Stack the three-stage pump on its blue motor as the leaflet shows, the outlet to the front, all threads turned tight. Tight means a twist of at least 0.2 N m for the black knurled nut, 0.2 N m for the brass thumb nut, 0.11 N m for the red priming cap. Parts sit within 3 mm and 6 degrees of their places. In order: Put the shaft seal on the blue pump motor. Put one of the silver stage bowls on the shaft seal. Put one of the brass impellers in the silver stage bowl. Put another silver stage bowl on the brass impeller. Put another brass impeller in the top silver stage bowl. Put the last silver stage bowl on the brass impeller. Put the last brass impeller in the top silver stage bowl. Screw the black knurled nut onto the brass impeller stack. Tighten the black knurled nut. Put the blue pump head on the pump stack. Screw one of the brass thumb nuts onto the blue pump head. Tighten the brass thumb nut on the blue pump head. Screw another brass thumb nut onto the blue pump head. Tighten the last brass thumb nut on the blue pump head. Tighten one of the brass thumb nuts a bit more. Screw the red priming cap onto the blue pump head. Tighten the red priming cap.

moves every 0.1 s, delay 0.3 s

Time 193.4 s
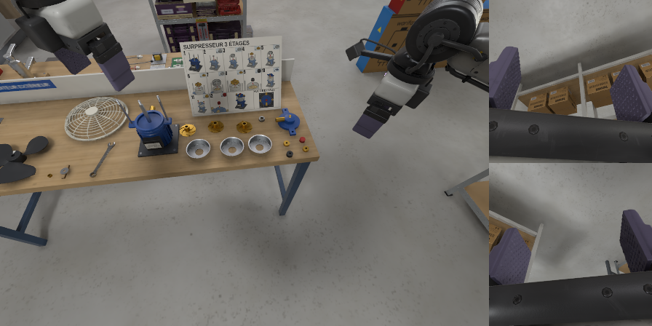C558 R568582335496600502563501578094e627551278 L438555334502600502589499455094e395522264 E493557

hold
R500498500 L500498500
R500492500e500492500 L500492500e500492500
R500483500e500483500 L500483500e500483500
R500476500e500478500 L500476500e500477500
R500473500e499476500 L500473500e501476500
R500475500e499477500 L500474500e501477500
R500478500e500478500 L500477500e501478500
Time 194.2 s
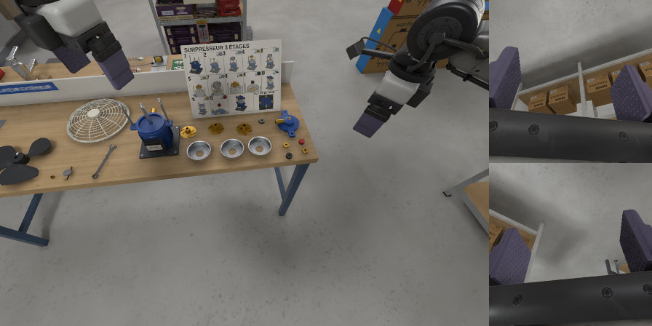C557 R569580332496600502563501578094e628550274 L439553332502600502589499455094e397521262 E493557

R500480500e500479500 L500480500e500479500
R500480500e500479500 L500480500e500479500
R500480500e500480500 L500481500e500480500
R500484500e500482500 L500484500e499482500
R500491500e501487500 L500491500e498487501
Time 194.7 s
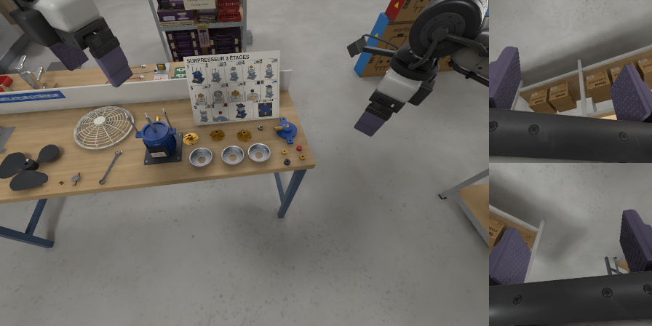C558 R567579331496600502563501577094e626549274 L437552332502600502589499455094e395521262 E493557

hold
hold
hold
hold
hold
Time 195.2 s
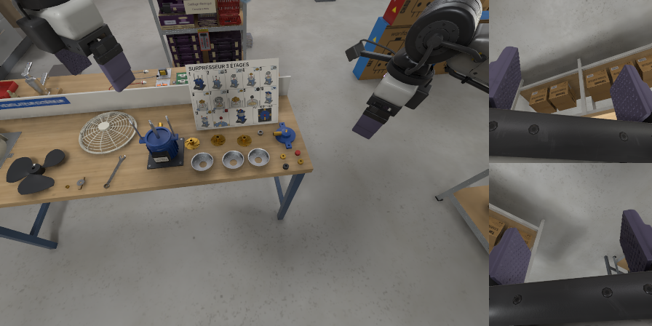C557 R569583332496600502562501578094e629552275 L439556330502600502590499456094e397523260 E493557

L500500500 B501500503
B502500510
B505500520
B507500530
B510500538
B512499546
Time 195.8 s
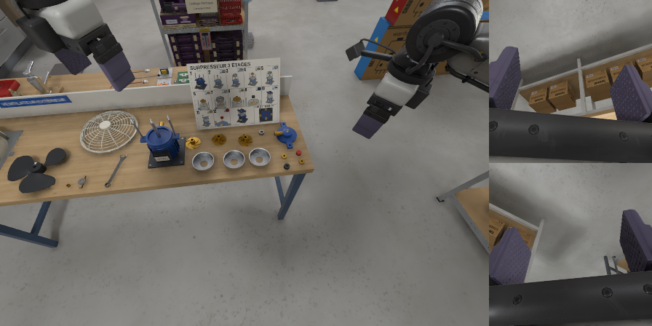C557 R567583333496600502561501579094e627551279 L437556330502600502590499457094e396523258 E493557

B514498554
B515498561
B517498567
B519496573
B520494577
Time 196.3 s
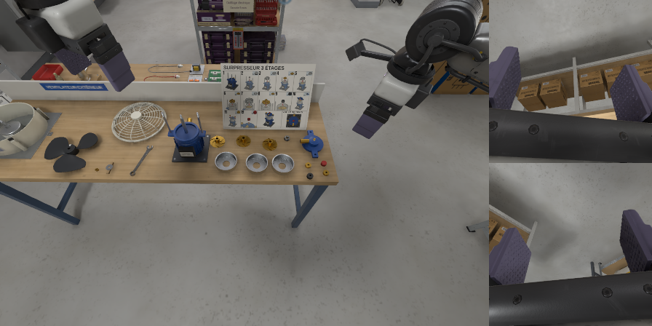C557 R561587333496600501559501581094e620556282 L431560326502600502591499460094e390527252 E493557

B521493579
B521492581
B521491583
B520489582
B518488580
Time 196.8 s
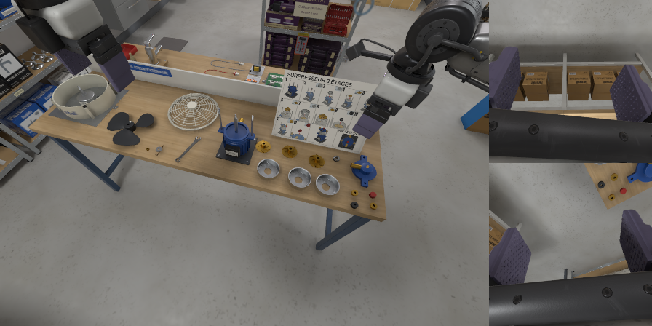C558 R562584338496600501559501581094e621553289 L432557331502600502592499460094e392524256 E493557

B517488578
B516488575
B514487570
B511488564
B510489557
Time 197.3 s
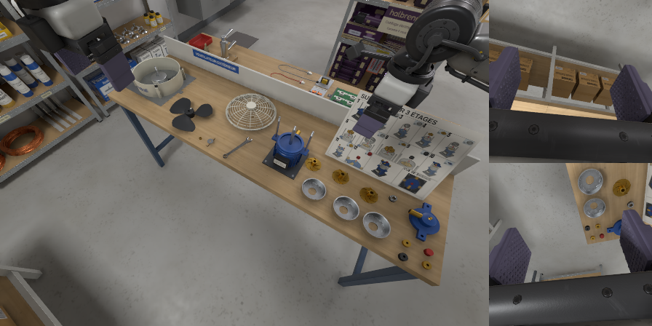C557 R559582338496600501557501582094e621551289 L430555327502600502592499462094e392522252 E493557

B508490550
B506491542
B505494533
B503496524
B501497515
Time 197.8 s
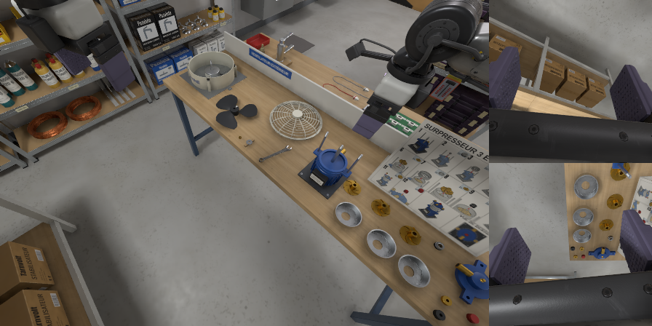C557 R566583332496600502560501580094e626552279 L436556327502600502591499458094e395524255 E493557

hold
hold
hold
hold
hold
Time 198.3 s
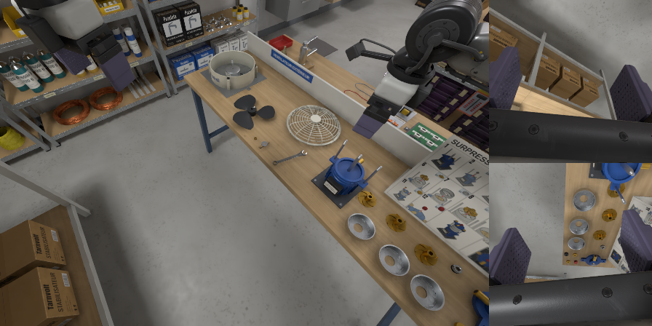C557 R567582333496600502562501578094e627551276 L437555331502600502590499456094e395522261 E493557

E491499
E468497
E434494
E401491
E376489
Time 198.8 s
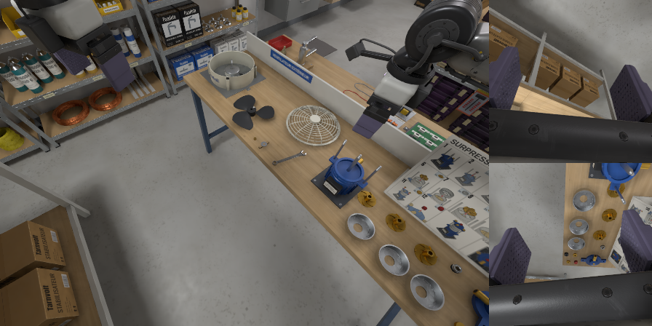C557 R567582333496600502562501578094e627551276 L437555331502600502590499456094e395522261 E492557

E364488
E367488
E384489
E414492
hold
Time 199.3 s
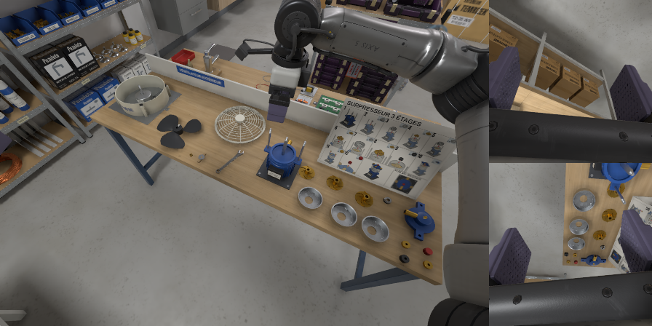C555 R521587353495600500525501597094e598556326 L403560299501600502600499496094e393527218 E459554

hold
hold
hold
hold
hold
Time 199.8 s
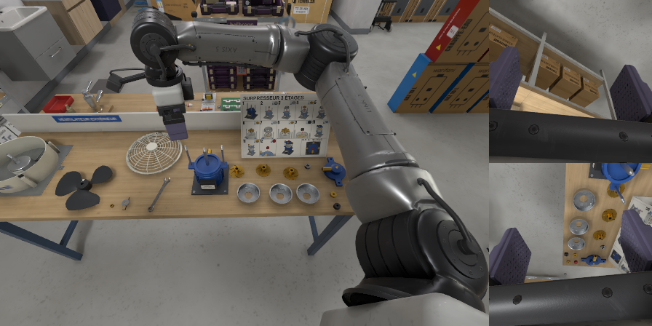C551 R458587342496600498473501596094e539556357 L383560235500600503588499547094e416527160 E438552

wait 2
R500501500499500500500
R500504500498500501500
R500507500496499503500
R500511499493499504500e509503502
R500513499491499505500e512503502
R500515499489500507500e516507503
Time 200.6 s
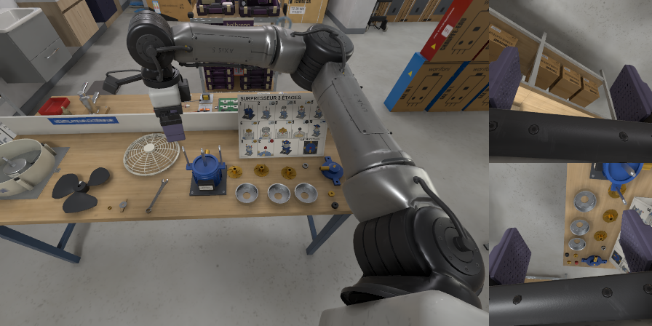C551 R456588341495600495471503596094e538557358 L383560234500600503588499548094e417527159 E438552

R500518499487501509500e518509503
R500519499486502511500e520510503
R500519501485503512500e522509502
R500519503485505514500e524511502
R500519506485507515500e528512501
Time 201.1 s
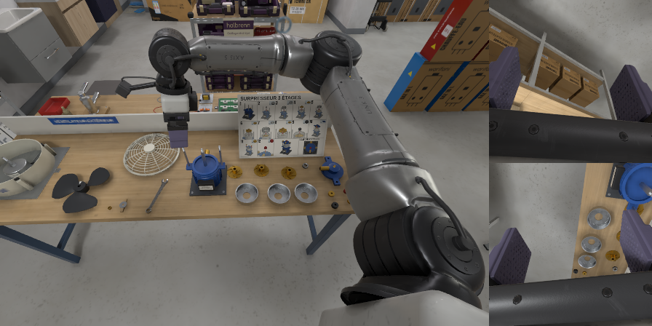C551 R456596341483596476470518594094e546561360 L383560234500600503588499548094e417527159 E438552

R501518510485510517500e530511500
R502518515485513518500e532514499
R504518521486517518500e532515498
R507520528489521518500e534513495
R512520534491524517500e536512494
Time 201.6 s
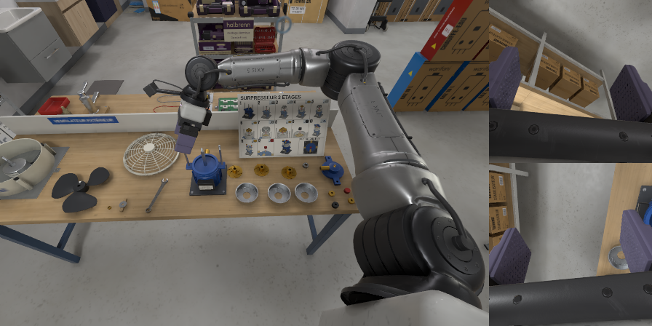C552 R461600347453577456475536590094e566561362 L387554237500600503588499548094e420521162 E438552

R517522541493527516500e536514492
R524526546495530513500e537513490
R533530550498533510500e536512489
R542533552500534507500
R552537553501535503500
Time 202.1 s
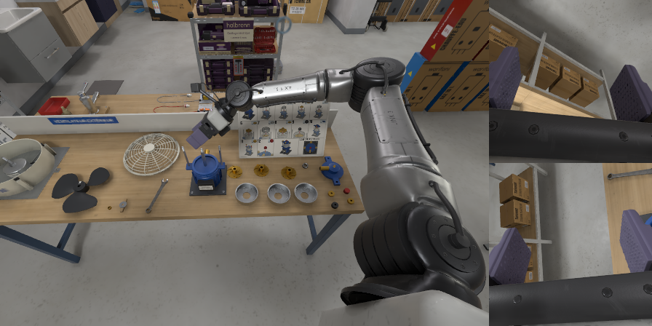C551 R462617362418550473499548588094e579574357 L383560234500600503588499548094e417527159 E438552

R561541549502536499500
R569543544503535495500e531509483
R575543537503534492500e531508482
R580543529502533489500e528507482
R582541519501531487500e525504483
